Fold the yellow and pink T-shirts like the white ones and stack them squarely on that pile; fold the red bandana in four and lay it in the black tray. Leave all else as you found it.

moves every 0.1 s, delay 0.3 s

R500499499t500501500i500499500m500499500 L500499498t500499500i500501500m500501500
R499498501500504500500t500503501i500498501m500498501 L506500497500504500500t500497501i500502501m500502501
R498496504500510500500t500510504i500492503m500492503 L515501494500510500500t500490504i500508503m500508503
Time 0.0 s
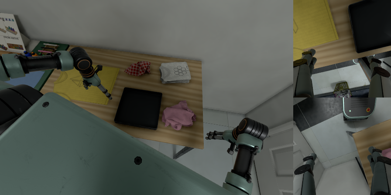C560 R596685286500600500412500547126t500425646i512574647m488574647e558629216 L433658346500600500588500453126t500575645i512426647m488426647e378566298 E529560

R497495505500514500500t500504500i500496500m500496500 L523503492500514500500t500495500i500505500m500505500
R497494506500515500500 L525503492501515500500t500498499i500503499m500503499
R497495506500515500500t500499498i500500498m500500498 L526503492501515500500i500501498m500501498
R497495506501515500500t500501499i500498499m500498499 L525503492500516501500t500499499i500502499m500502499
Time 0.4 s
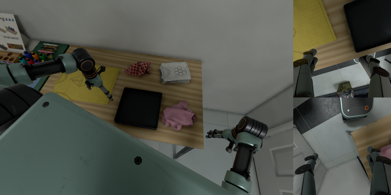C560 R595685287500600500417500555122t500431648i512569648m488569648e558629217 L437659345500600499583500445122t500569648i512430648m488430648e379576294 E529560

R496495506500516500500t500503499i500497499m500497499 L526503492500516500500t500497500i500504500m500504500
R497494506500516500500t500504500i500496500m500496500 L526503492500516500500t500496500i500505500m500505500
R497494506500515500500t500504500i500496500m500496500 L524503492500515500500t500496500i500505500m500505500
R496494506501515500500t500504500i500495500m500495500 L525504492500515500500t500496500i500504500m500504500
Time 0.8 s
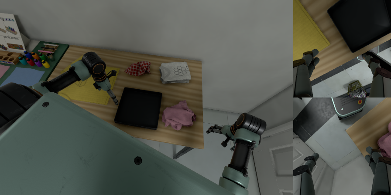C560 R593683290500600500431500572117t500432646i512566647m488566647e556628220 L447661342500600499569500427117t500568646i512434647m488434647e390599286 E529560

R496494506500516500500 L525504492501515500500i500504500m500504500
R497495506500516500500t500503500i500496500m500496500 L525503492501515500500t500497500i500504500m500504500
R497495507500515500500t500508500i500495500m500495500 L525503492500515501500t500492499i500504500m500504500
R496494506500515500500t500503500i500495500m500495500 L525503492500516501500t500496499i500505500m500505500
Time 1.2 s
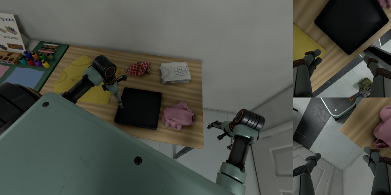C560 R591680293500600500449500586107t500437646i512561647m488561647e555628223 L458662339500600499551499414106t500563646i512440647m488440647e404614281 E529560

R496494506500515500500t500508500i500495500m500495500 L525504492500516500500t500492500i500505500m500505500
R496494506500515500500t500502500i500495500m500495500 L525504492500516500500t500498500i500505500m500505500
R496495506500515500500t500508500i500495500m500495500 L524503492500515500500t500493500i500505500m500505500
R496494506501516500500t500507500i500495500m500495500 L525503492500515500500t500498500i500505500m500505500
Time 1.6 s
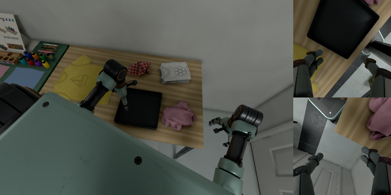C560 R590678296500600500469500595096t500443646i512556647m488556647e553627226 L468664337500600500530500405095t500557645i512445647m488445647e421624275 E529560

R496494506501515500500t500508500i500495500m500495500 L524504492500515500500t500493500i500505500m500505500
R496494506500515500500t500500499i500495500m500495500 L524504493501515500500t500498500i500505500m500505500
R497495506500513500500t500505500i500495500m500495500 L525503493501516500500t500492500i500505500m500505500
R498497503500508500500t500500499i500495500m500495500 L525503492500516500500t500499500i500505500m500505500
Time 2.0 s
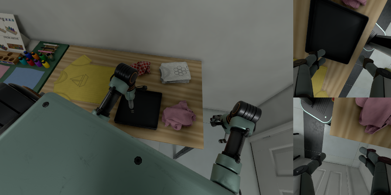C560 R588676299500600500492500600082t500451646i512550647m488550647e552626229 L479666334500600499509499400083t500551646i512451647m488451647e437629269 E529560

Rt500502500i500495500m500495500 L518502494500511500500t500498500i500504500m500504500
Rt500501500m500497500 L508501497500505500500t500499500
Rt500503500 Lt500497500
Rt500501500i500498500m500498500 L499499499t500500499i500502500m500502500
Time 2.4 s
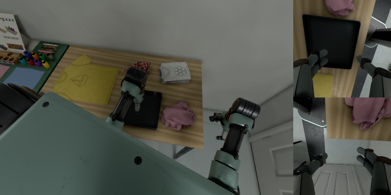C560 R587675302500600500507500600074t500454645i512544647m488544647e550625231 L489668331500600500486500401073t500546646i512456647m488456647e452629263 E529560

Rt500506500i500494500m500494500 L499499499t500495500i500506500m500506500
Rt500501500i500499500m500499500 Lt500499500i500501500m500501500
Rt500501500i500502500m500501500 Lt500499500i500499500m500499500
R500498498i500503500 L499499498
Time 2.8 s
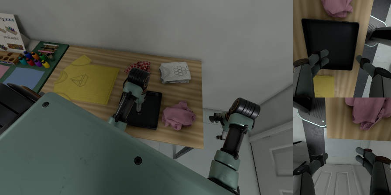C560 R587675302500600500507500600069t500455645i512542647m488542647e550625231 L490668331500600500484500401069t500544646i512458647m488458647e455629262 E529560

L499499498i500498500m500498500
hold
hold
hold
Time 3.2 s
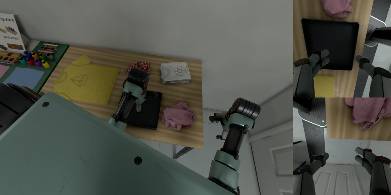C560 R587675301500600500506500600066t500457645i512541647m488541647e550626231 L490668331500600500484500401066t500543645i512459647m488459647e455629262 E529560

B499505502
B498512505
B496522508
B494530511
B492538514
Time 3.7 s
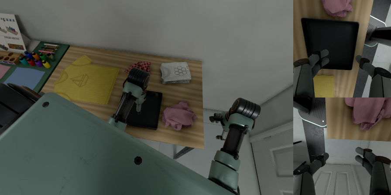C560 R587675301500600500506500600067t500457645i512541647m488541647e550626231 L489668331500600500484500401067t500543645i512458647m488458647e454629262 E529560

B491545516
B490551519
B489556521
B488561523
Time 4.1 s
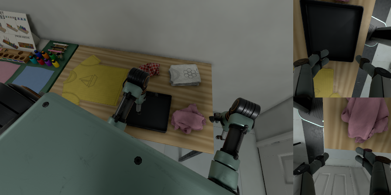C560 R586675301500600500506500600067t500457645i512541647m488541647e549625231 L489668331500600500484500401067t500543645i512458647m488458647e454629262 E529560

B487566524
B486569525
B485571527
B485571527
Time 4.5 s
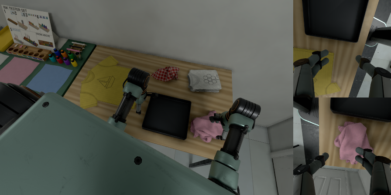C560 R587675301500600500506500600067t500457645i512541647m488541647e553626230 L489668331500600500484500401067t500543645i512458647m488458647e458629261 E529560

B485573527
B486571526
B486569526
B487565525
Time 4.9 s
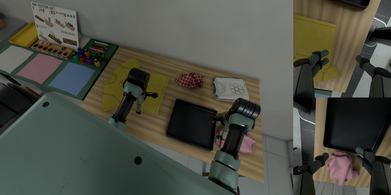C560 R587675301500600500506500600067t500457645i512541647m488541647e554626229 L490668331500600500484500401067t500543645i512458647m488458647e459629261 E529560

B487562523
B489556521
B490549519
B491543516
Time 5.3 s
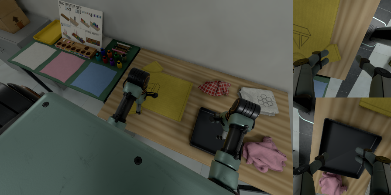C560 R587675301500600500506500600067t500457645i512541647m488541647e551626231 L490668331500600500484500401067t500543645i512458647m488458647e455629262 E529560

B493536513
B495527510
B496519508
B498511504
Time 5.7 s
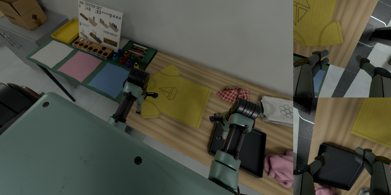C560 R588675301500600500506500600067t500457645i512541647m488541647e551626231 L490668331500600500484500401067t500543645i512458647m488458647e456629262 E529560

hold
R502500498
hold
hold
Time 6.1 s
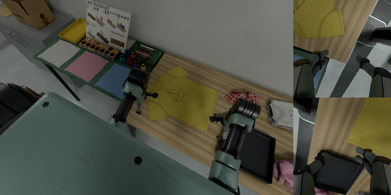C560 R588675301500600500506500600067t500457645i512541647m488541647e552626231 L490668331500600500484500401067t500543645i512458647m488458647e457629262 E529560

hold
hold
E493499
E470497
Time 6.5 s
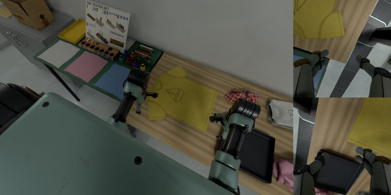C560 R587675301500600500506500600067t500457645i512541647m488541647e550626231 L489668331500600500484500401067t500543645i512458647m488458647e454629262 E529560

L501499499 E438494
E411491
E401490
E414491
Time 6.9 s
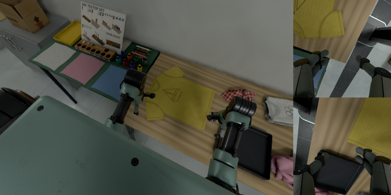C560 R583675306500600500501500600067t500457645i512541647m488541647e550626234 L484668330500600500490500400067t500543645i512458647m488458647e453629259 E525560

E444495
hold
hold
hold
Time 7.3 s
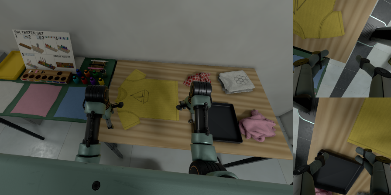C558 R549676332500600500463500593067t500457645i512541647m488541647e545626253 L448669317500600500528500404067t500543645i512458647m488458647e446630240 E504558

hold
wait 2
R498507503500504500500t500501500i500499500m500499500 L504509502500503499500t500499500i500501500m500501500
R495515508500508501500t500506500i500496500m500496500 L508519505501506498500t500494500i500504500m500504500
R494519510500510501500t500503500i500497500m500497500 L510524507501507498500t500497500i500503500m500503500
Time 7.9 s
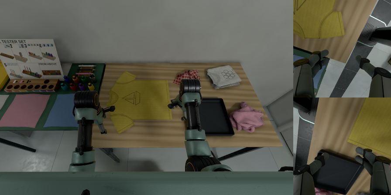C557 R542676335500600500458500591067t500457645i512541647m488541647e544627255 L442669314500600500534500406067t500543645i512458647m488458647e445630237 E500557

R494518510500509501500t500506500i500495500m500495500 L510524507501507498500t500494500i500505500m500505500
R494517509500509502500t500514498i500488499m500488499 L510524507501507498500t500486498i500512499m500512499
R494518509500510502500t500505500i500495500m500495500 L510524507501508498500t500495500i500505500m500505500
R494518509500510501500t500503500i500498500 L510523507501508498500t500497500i500503500m500503500
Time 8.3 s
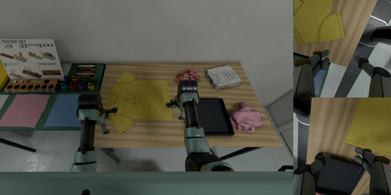C557 R540681338499600500466500594061t500461645i512539647m488539647e544626258 L445676316502600500527499404061t500539645i512461647m488461647e446630237 E500557

R494518509500509501500i500500501m500500501 L510523507501507498500t500494499i500506499m500506499
R493518509501509501500t500503500i500497500m500497500 L510524507501507498500t500499500i500501500m500501500
R494518509501510502500t500502500 L510524507501508498500t500494499i500505499m500505499
R494517509500510502500t500504499i500496499m500496499 L510523507501508498500t500500501i500501500m500501500
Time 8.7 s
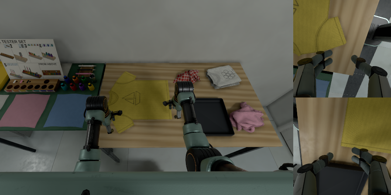C557 R538689342498600499479500598046t500469645i512532646m488532646e544624263 L449686319505600500517499401047t500532645i512468646m488468646e448630239 E500557

R495517508500509501500t500512497i500491498m500491498 L510522506501507498500t500493499i500506499m500506499
R496510505t500502500i500498500m500498500 L506514504t500502501i500500501m500500501
Rt500497501i500501501m500501501 L502504500500501499500
R500499499 L500499498
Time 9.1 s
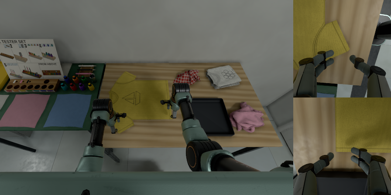C557 R535697346495600500493500600041t500471645i512529646m488529646e545622268 L453696322508600500506500400038t500527644i512472646m488472646e448629243 E500557

R500499498
R500499498500501500500 L500499499
R500499499
hold
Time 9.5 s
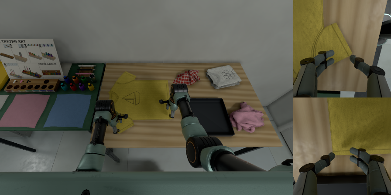C558 R534700347495600500498500600037t500473645i512527646m488527646e545621270 L455700323509600500502500400038t500528645i512473647m488473647e448629244 E500557

hold
hold
hold
hold
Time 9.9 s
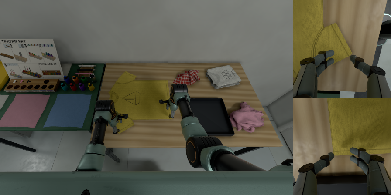C557 R534700347495600500498500600039t500471645i512528647m488528647e545621271 L455700323509600500502500400039t500529645i512472647m488472647e448629245 E500557

hold
R500506500 L501505500
R500512501 L501511500
R501513501 L501513500
R501510500 L500511500
R500508499 L500508499
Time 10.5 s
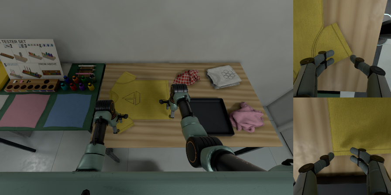C557 R534701348495600500498500600039t500471645i512528647m488528647e545620271 L455701324509600500502500400039t500529645i512472647m488472647e448629245 E500557

R500507499 L500507499
R500505499 L500505499
R500503499 L500503499
L500502499
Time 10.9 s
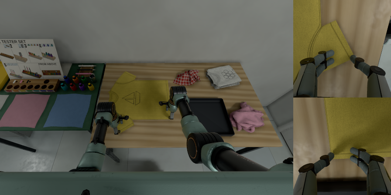C558 R534706348495600500498500600039t500471645i512528647m488528647e546619274 L455706324509600500502500400039t500529645i512472647m488472647e448629246 E500557

hold
hold
R500501499i500499500
Rt500506499i500494499m500495499 L500501499t500494499i500505499m500505499
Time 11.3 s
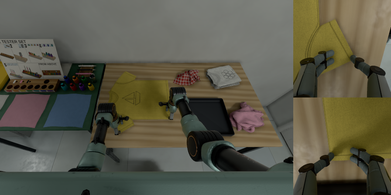C557 R534708348495600500498500600039t500471645i512528647m488527647e546619275 L455708324509600500502500400039t500529645i512472647m488472647e448629247 E500557

Rt500516496i500487497m500488497 Lt500484495i500512497m500512497
R500501498t500525491i500480494m500480494 Lt500475491i500520494m500519494
Rt500522491i500482494m500481494 Lt500478491i500518494m500518494
Rt500510497i500490498m500489498 Lt500490497i500510498m500510498
Rt500500502i500497501m500497501 Lt500500502i500502501m500503501
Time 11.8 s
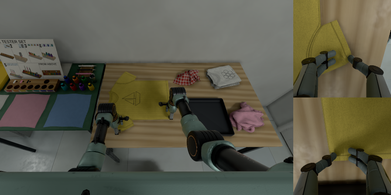C557 R534708348495600500498500600021t500482643i512520645m488520645e546618275 L455708324509600500502500400022t500518643i512480645m488479645e448629247 E500557

Rt500495504i500502502m500502502 Lt500505504i500498502m500498502
R501499499t500489505i500508503m500508503 Lt500511505i500492503m500493503
Rt500485505i500512503m500512503 Lt500515505i500489503m500489503
Rt500488504i500511503m500511503 Lt500512504i500490503m500490503
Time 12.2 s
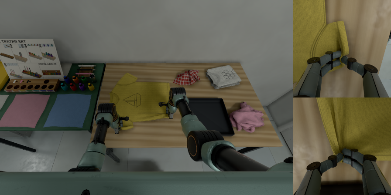C557 R534708348495600500498500600000t500494639i512508643m488509643e546618275 L455708324509600500502500400000t500506639i512491643m488490643e448629247 E500557

Rt500491503m500510503 Lm500492502
Rt500498501i500502501m500504502 Lt500501501i500499501m500496502
Rt500503499i500497499m500499500 Lt500496499i500503499m500501500
Rt500508497i500494498m500495499 Lt500498500i500501500m500500501
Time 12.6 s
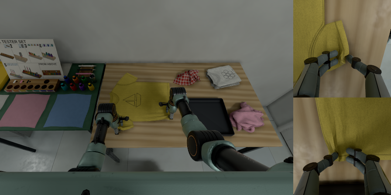C557 R534708348495600500498500600021t500480645i512519646m488518645e546618275 L455708324509600500502500400022t500521645i512480646m488482645e448629247 E500557

Rt500509497i500493498m500494499 Lt500496499i500503499m500501500
Rt500506498m500496499 Lt500501500i500500501m500499501
Rt500508497i500493498m500493498 Lt500499500i500501500m500499501
Rt500507497i500493498m500493498 Lt500494498i500504499m500503500
